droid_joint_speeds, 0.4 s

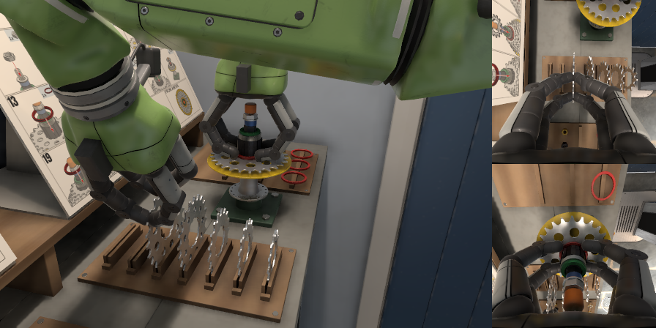R joints -16 -6 63 43 137 124 -27, 515 -72 80, 0 0 -100, -100 0 0, 24, tips 18 -22 130, 18 18 130, -18 18 130, -18 -20 131. L joints 2 9 46 41 69 -120 42, 576 99 90, 0 -47 -88, -100 1 0, 0, tips 18 4 145, 18 -7 146, -18 -7 145, -18 5 145. Torso joints 784. Base. Camera 397 435 300, 22 -89 -41, -97 -24 2

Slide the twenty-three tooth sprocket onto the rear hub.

[0.00, 0.01, 0.00, -0.01, 0.00, 0.00, 0.00, 0.78, 0.000, -0.009, 0.001, 0.000, 0.011, 0.001, 0.000, 0.014, 0.003, 0.000, -0.018, 0.005, 0.00, 0.00, 0.00, 0.00, 0.00, 0.00, 0.00, 1.00, 0.000, 0.000, 0.000, 0.000, 0.000, 0.000, 0.000, 0.000, 0.000, 0.000, 0.000, 0.000, 0.000, 0.000, 0.000, 0.000]
